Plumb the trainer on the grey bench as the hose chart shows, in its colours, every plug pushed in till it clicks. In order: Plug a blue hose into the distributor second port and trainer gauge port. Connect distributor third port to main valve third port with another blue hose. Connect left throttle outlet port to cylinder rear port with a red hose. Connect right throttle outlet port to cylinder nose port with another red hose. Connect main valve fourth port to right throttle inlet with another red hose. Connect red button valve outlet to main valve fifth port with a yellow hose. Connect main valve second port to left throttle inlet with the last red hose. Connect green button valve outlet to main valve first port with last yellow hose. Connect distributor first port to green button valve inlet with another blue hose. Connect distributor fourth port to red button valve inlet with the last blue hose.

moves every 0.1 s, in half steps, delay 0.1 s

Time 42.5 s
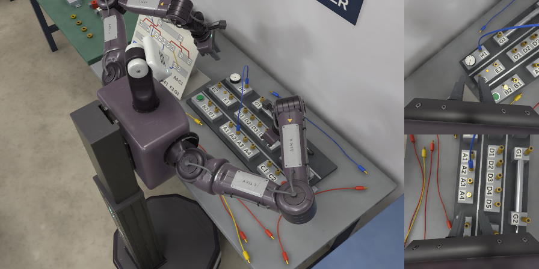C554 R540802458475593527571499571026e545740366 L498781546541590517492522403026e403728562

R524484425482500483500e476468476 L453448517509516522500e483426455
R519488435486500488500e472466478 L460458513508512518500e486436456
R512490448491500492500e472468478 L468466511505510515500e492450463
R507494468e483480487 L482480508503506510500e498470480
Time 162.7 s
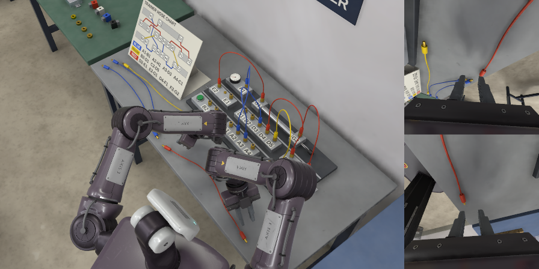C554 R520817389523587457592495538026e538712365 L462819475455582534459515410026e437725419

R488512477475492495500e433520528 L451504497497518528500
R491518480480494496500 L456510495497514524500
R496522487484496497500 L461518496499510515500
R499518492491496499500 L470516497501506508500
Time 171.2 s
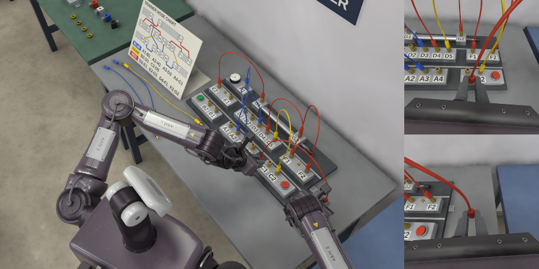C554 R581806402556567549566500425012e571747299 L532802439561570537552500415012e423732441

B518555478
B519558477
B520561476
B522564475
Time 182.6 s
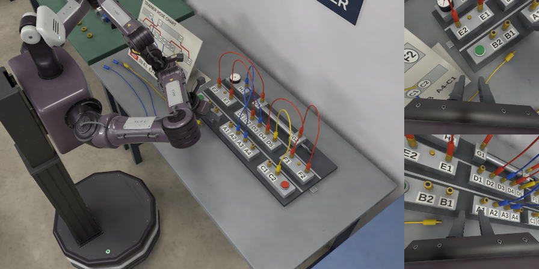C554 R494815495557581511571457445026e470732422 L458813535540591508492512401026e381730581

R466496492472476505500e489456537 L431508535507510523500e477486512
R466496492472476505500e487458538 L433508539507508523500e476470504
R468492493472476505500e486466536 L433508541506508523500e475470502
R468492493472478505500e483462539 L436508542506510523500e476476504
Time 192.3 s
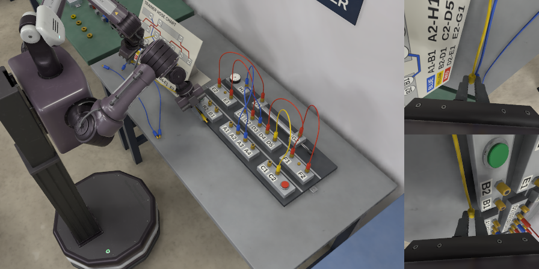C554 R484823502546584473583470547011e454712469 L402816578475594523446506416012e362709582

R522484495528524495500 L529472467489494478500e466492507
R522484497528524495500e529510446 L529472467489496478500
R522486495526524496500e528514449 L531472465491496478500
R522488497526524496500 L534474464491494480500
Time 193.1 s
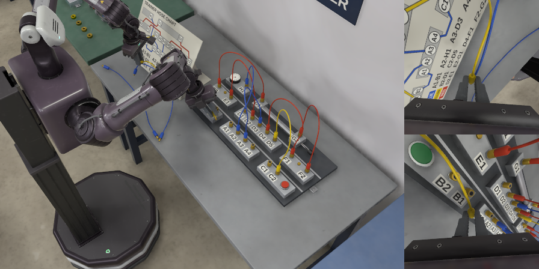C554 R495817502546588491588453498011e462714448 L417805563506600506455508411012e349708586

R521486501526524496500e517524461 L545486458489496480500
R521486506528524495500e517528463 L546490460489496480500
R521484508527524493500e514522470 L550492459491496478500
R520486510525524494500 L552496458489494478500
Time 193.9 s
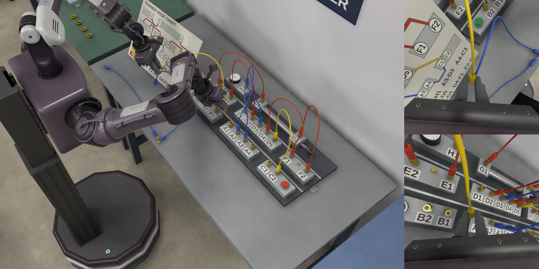C554 R505811506553584509575459448011e468721433 L440802546536593493464507407012e353713588

R519490515527524493500e511528490 L560502464491496478500e534518500
R519492515526524496500e510526492 L560504464489496478500e536522501
R523492513526524496500 L562504465489494478500
R525494511527524493500e508524493 L563504467491494478500
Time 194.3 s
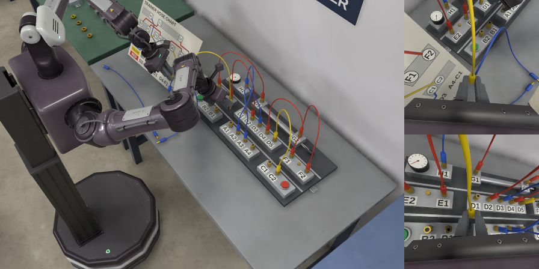C554 R510810509558580515562469428011e470726430 L454803538551585488468505405012e360717588

R524494509527524493500e511534488 L563506467491496478500
R525496507528524495500 L562506465491496478500
R527498504528524495500 L563506467491496478500
R526498502525522494500e508526493 L563508469489496478500e541534491
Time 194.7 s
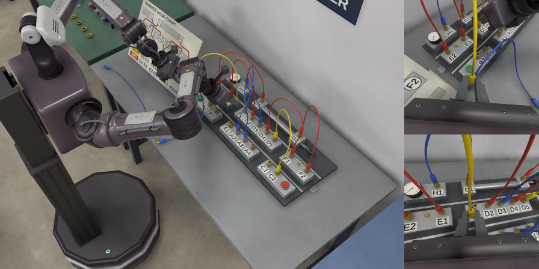C554 R516809511564574520546483413011e471732427 L469805531564575484473503404012e369723587

R526500502525522494500e510534491 L562510469489496478500e542534488
R525500500522520495500e506528494 L558512471493496483500e545534483
R523502499518516496500 L555514474496498489500e544532479
R518506498 L548516478e541528476
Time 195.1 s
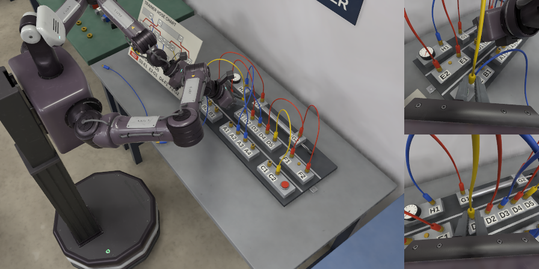C554 R522809511570568521531498405011e473737425 L482808524574565481476500403012e379729584

R512508498502502499500 L538518481e536522476
R504504501 L520512489
L503502497
R496496501
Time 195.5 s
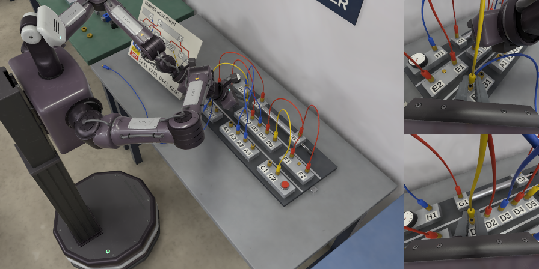C554 R525811511571567521528500404011e473739425 L490811521575563481476500403012e386734579

hold
hold
hold
R496498501 L496498501
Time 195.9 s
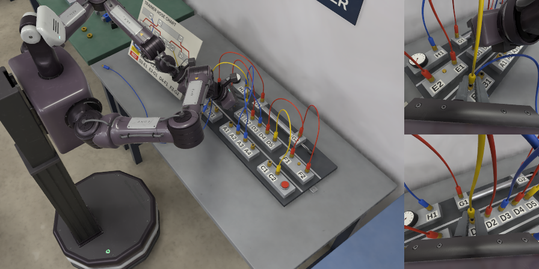C554 R525811511571567521529500404011e473739425 L490811521575563481476500403012e386734579

L495498504
hold
hold
hold
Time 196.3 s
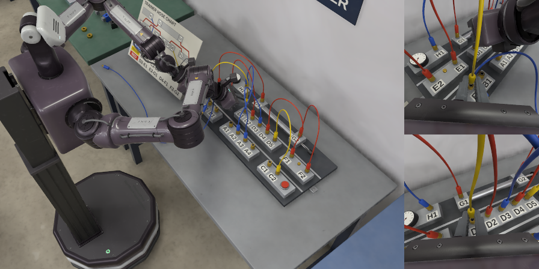C554 R525811511571567521529500404011e473739425 L489811521575563481476500403012e385734579

hold
hold
hold
hold
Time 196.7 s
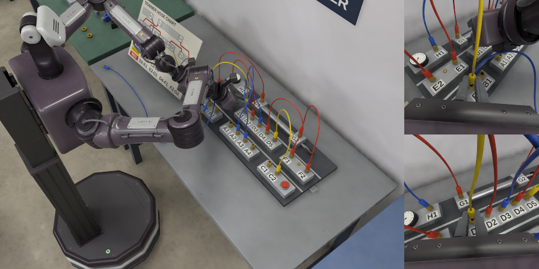C554 R525811511571567521529500404011e473739425 L489811521575563481476500403012e385734580

hold
hold
hold
hold
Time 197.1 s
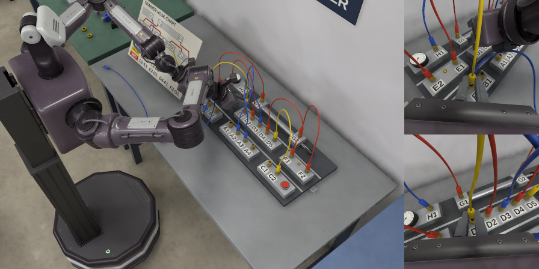C554 R525811511571567521529500404011e473739425 L489811521575563481476500403012e385734579

hold
hold
hold
hold
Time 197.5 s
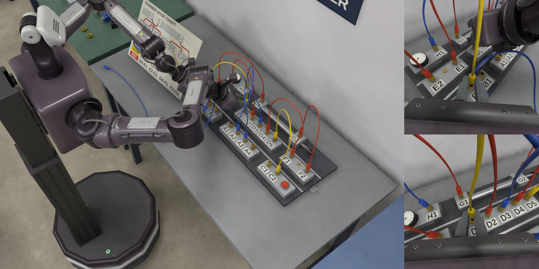C554 R525811511571567521529500404011e473739425 L489811521575563481476500403012e385734579

R496504499500502500500 L497504499499498498500
R494512500 L497510499497498497500
R494514500 L497512499
R496514499e503514501 L498512501499500498500
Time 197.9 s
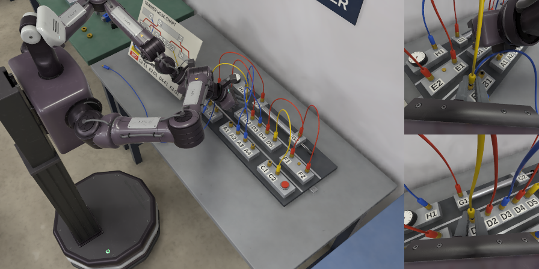C554 R525813511571567521528500404011e473739425 L489813521576562481477499403012e386735580

R498514501e504522501 L496514501
R498514501e505522503 L496516499
R496516499499500503500 L497522499501500502500
R496520499 L496532499
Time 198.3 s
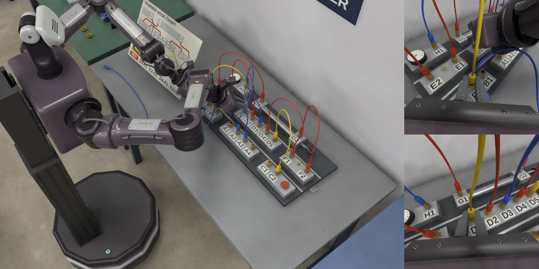C554 R525815511572566521527500404011e474743425 L489815521577561482477500403012e386737580

R496520499 L495538497500500506500
L493540498501500508500
L493548498501502510500e513512489
R496518501 L493554498502502512500
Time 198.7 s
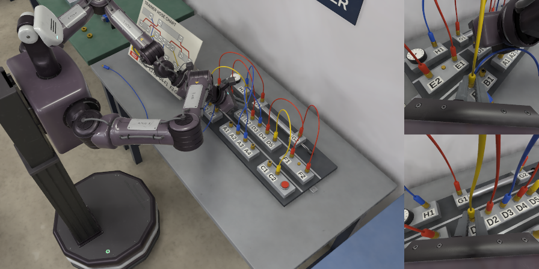C554 R525815511573566520527500404011e474743425 L489816521578560482478500403012e387739580

R496520499498498507500
R494526500 L493546498
R494534500499498509500 L495532497
R491544499497498509500 L495518497503502510500
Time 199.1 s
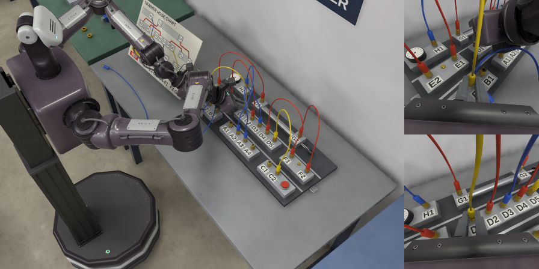C554 R524816511573565521527500404011e474744426 L489817521578560482478500403012e387739580

R491552499495498512500 L497510497
R491556497 L497504499499502504500
R491552497 L497502499
hold
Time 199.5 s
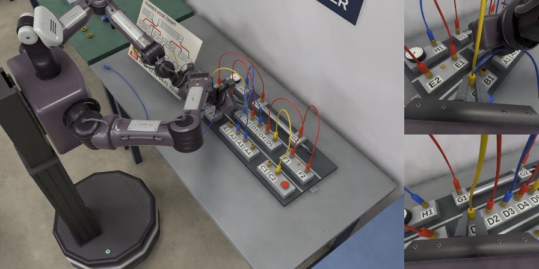C554 R525817511573565521527501404011e474745426 L489817521577561482477500403012e387738580

R491550497
hold
R491548497
R493532498498500507500 L497500499500500500500
R496516499501500502500 L497498499
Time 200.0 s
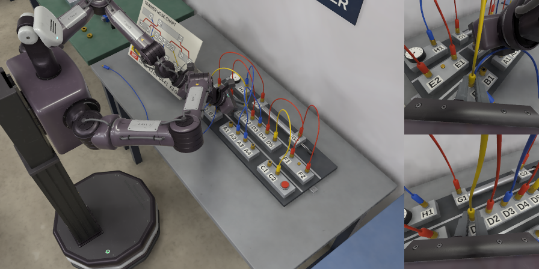C554 R525817511573565521527501404011e474745426 L489817521577561482477500403012e387739580

R496504499501500502500 L497496499499500498500
R496494501e499490503 L498494501
R496492501
hold
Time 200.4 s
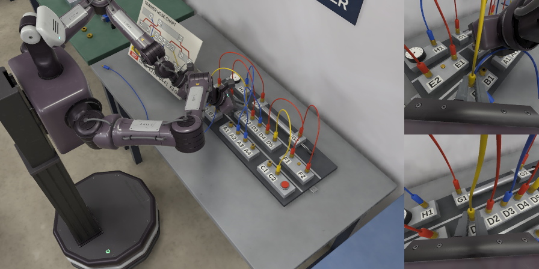C554 R525817511573565520526501404011e474744425 L489817521577561482477500403012e386738580

hold
hold
hold
R496492501501500497515 L498492501499498498514
hold
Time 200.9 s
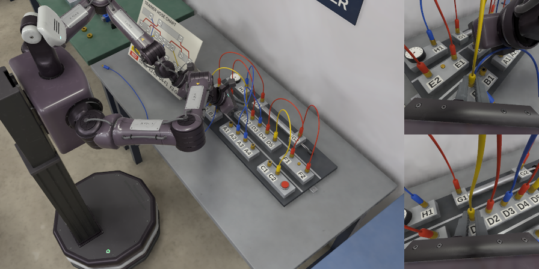C554 R525817511573566520526501404011e474744425 L489817521577561482477500403012e386738580

L497492499499500498500
hold
L494502502
hold
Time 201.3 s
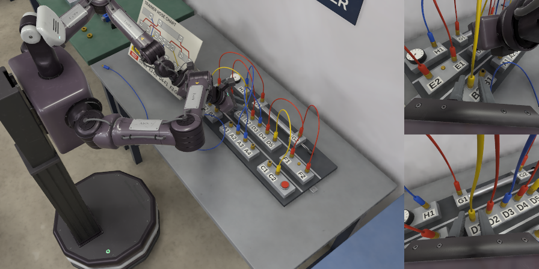C554 R524816511573565521526501404026e474743425 L489816521577561482478500403026e386738580

hold
hold
hold
R496498499 L496498499
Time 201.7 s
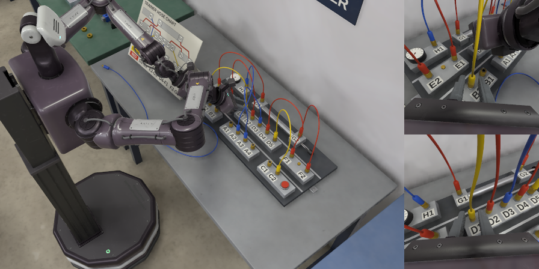C554 R525817511573565521526501404026e474744425 L489816521577561482478499403026e386738580

hold
hold
hold
L496498499
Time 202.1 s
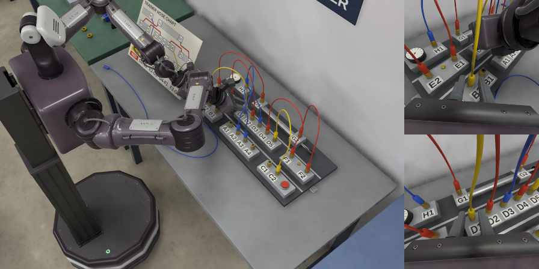C554 R524816511573565521526501404026e474744425 L489816521577561482478499403026e386738580

hold
hold
hold
hold
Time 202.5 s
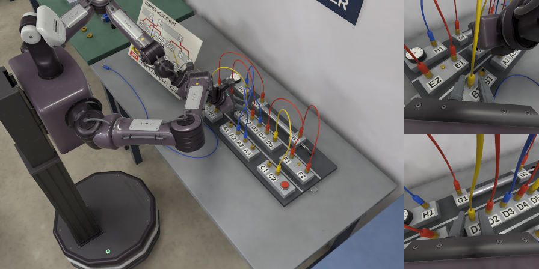C554 R524817511573565521526501404026e474744425 L489816521577561482478499403026e386738580

hold
R477496493 L473484507e484484509
R455494485498498501500 L446472513501500502500e465470522
R443494481490492503500 L430470517505502509500e461464521
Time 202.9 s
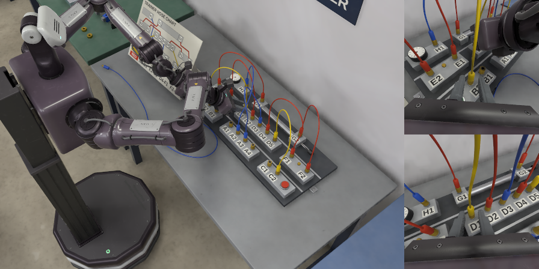C554 R522817510573565521527501404026e474744425 L486814522577561482478499403026e385736581

R445498478481486506500 L427478515509506516500e463462514
R447502479476480510500 L430486517511508522500e465460509
R450504481472478511500 L430490518512508523500e468462504
R450502481472478511500 L428492519514506523500e470464504
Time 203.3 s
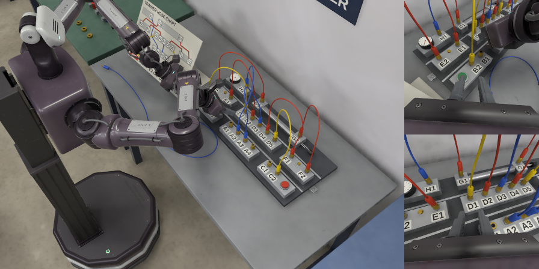C554 R511816506568571520536491407026e473742422 L472810525570569483474503404026e376728585

R450502481472478511500 L425496520514506523500e471468501
R448500481472476511500 L423496523512508523500e469470502
R448502481472476511500e498478513 L424498525512508523500e469474502
R448500481472478511500e495462523 L425500527512506523500e471476501
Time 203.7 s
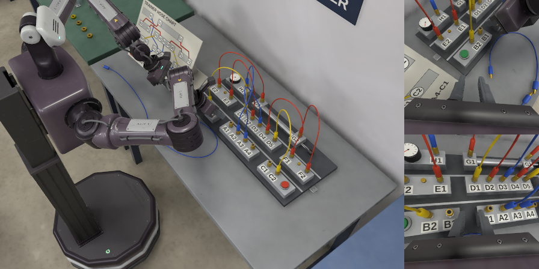C554 R499817501557581514555475421026e472739422 L454809530554583487467507406026e368720586

R448500481472478511500e492454528 L425502527514506523500e473478500
R450498483471478509500e490456528 L425502529514508523500e472480503
R450498483472478511500e490456533 L424500531512508523500e469482502
R448498483472478511500e486458534 L425500535512506523500e469480502
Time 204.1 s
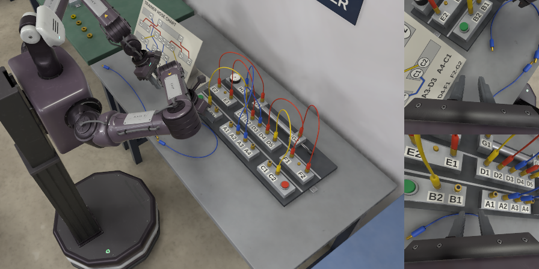C554 R488817497549587506570465438026e471730427 L438809536539592493461510409026e361715586

R447496486472476511500e483452539 L426502539514506523500e470484499
R447494486472476511500e477446545 L429502540514508523500e473488500
R450492487472478511500e475452546 L429502542511508522500e475488500
R450492489472478511500e474456548 L433502545511508522500
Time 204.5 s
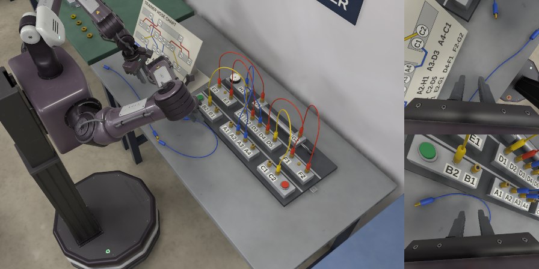C554 R477817494541591495582460460026e466719435 L423810545523597501454511412026e354711586

R450492489472478511500e472460549 L436504548514506523500
R449492491474478511500e466460551 L436504548514506523500
R451492491474478511500e467466553 L438504548512506523500
R451492491472478511500e475480552 L440504547512508523500
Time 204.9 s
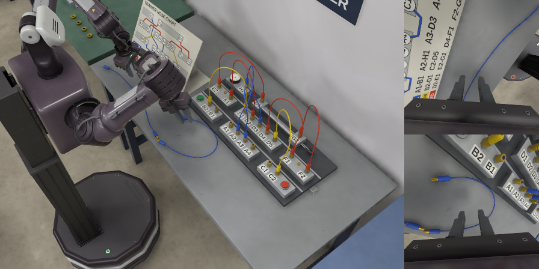C554 R467815492536592482591461483026e460710445 L408811556506599509447511416026e348709586

R450494495472476511500e469480554 L441506546514508523500
R453496496472476511500e460478559 L444506548513506521500
R453496496472478511500e464486558 L444506548513506521500
R453498496472478511500e466492557 L445506545514508523500
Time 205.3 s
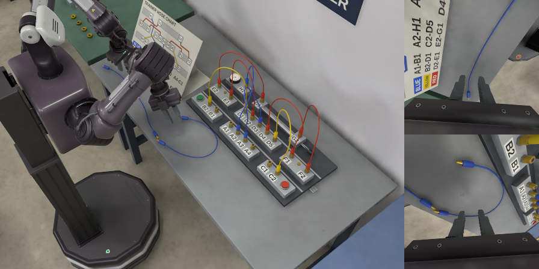C554 R457814491533590471594467504026e452704457 L398812565492598517442509419026e346707585

R454502496472478511500e455488561 L448508542514508523500
R455506498472478511500e453494564 L450508541514506523500
R456508500474478511500e463508560 L450510539512506523500
R458512499475478512500e469516559 L452512539512508523500
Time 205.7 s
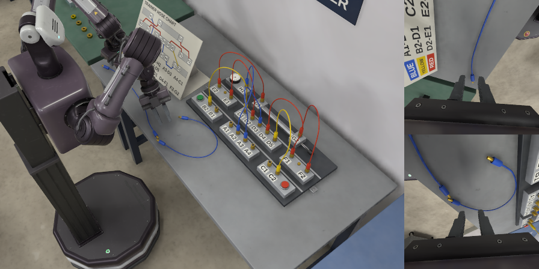C554 R446815491532584456594480529026e443702470 L385814576475593528436506424026e348706584

R460514500473478513500e469522560 L454514538513508521500
R464518499474478511500e467526559 L458516533513506519500
R468520500478480509500 L461518529513506519500
R477526499485486507500 L468526525509504514500
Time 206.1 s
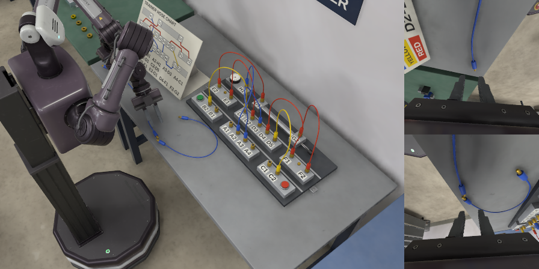C554 R438818491533577445588495547026e436706483 L375818585463585538431502428026e354707583

R482528497492494502500 L476530518505504509500
R491518497496498501500 L486520509e514522510
R497506499 Le502512508
hold
